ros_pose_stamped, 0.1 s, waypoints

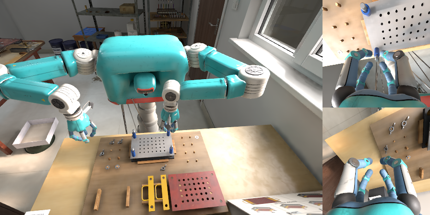R 337 -268 145, 0 0 -100, 93 36 0, 28, tips 0 -21 123, 21 0 124, 0 21 123, -21 0 123. L 305 98 114, 0 0 -100, 52 -86 0, 28, tips 0 21 123, 21 0 123, 0 -21 123, -20 0 123. Base. Camera 767 -1 671, -73 10 -67, 12 99 1
right_pose: {position: {x: 0.3374, y: -0.2679, z: 0.1448}, orientation: {x: 0.566, y: 0.824, z: -0.001, w: 0.000}}
right_gripper: {position: 0.0281}
right_thumb: {thumb_x: 0.0000, thumb_y: -0.0206, thumb_z: 0.1231}
right_index: {index_x: 0.0205, index_y: 0.0000, index_z: 0.1236}
right_middle: {middle_x: 0.0000, middle_y: 0.0210, middle_z: 0.1233}
right_ring: {ring_x: -0.0211, ring_y: 0.0000, ring_z: 0.1235}
left_pose: {position: {x: 0.3045, y: 0.0981, z: 0.1143}, orientation: {x: 0.963, y: 0.268, z: 0.001, w: 0.001}}
left_gripper: {position: 0.0282}
left_thumb: {thumb_x: 0.0000, thumb_y: 0.0206, thumb_z: 0.1233}
left_index: {index_x: 0.0208, index_y: 0.0000, index_z: 0.1232}
left_middle: {middle_x: 0.0000, middle_y: -0.0210, middle_z: 0.1230}
left_ring: {ring_x: -0.0203, ring_y: 0.0000, ring_z: 0.1228}
base: {forward: 0.0000, left: 0.0000, turn_left: 0.000}

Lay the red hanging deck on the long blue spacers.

right_pose: {position: {x: 0.3376, y: -0.2676, z: 0.1448}, orientation: {x: 0.566, y: 0.824, z: -0.001, w: 0.000}}
right_gripper: {position: 0.0286}
right_thumb: {thumb_x: 0.0000, thumb_y: -0.0208, thumb_z: 0.1235}
right_index: {index_x: 0.0204, index_y: 0.0000, index_z: 0.1236}
right_middle: {middle_x: 0.0000, middle_y: 0.0218, middle_z: 0.1230}
right_ring: {ring_x: -0.0220, ring_y: 0.0000, ring_z: 0.1231}
left_pose: {position: {x: 0.3342, y: 0.1061, z: 0.1400}, orientation: {x: 0.944, y: 0.330, z: 0.001, w: 0.001}}
left_thumb: {thumb_x: 0.0000, thumb_y: 0.0214, thumb_z: 0.1231}
left_index: {index_x: 0.0217, index_y: 0.0000, index_z: 0.1229}
left_middle: {middle_x: 0.0000, middle_y: -0.0219, middle_z: 0.1227}
left_ring: {ring_x: -0.0212, ring_y: 0.0000, ring_z: 0.1226}
base: {forward: 0.0001, left: 0.0000, turn_left: 0.000}
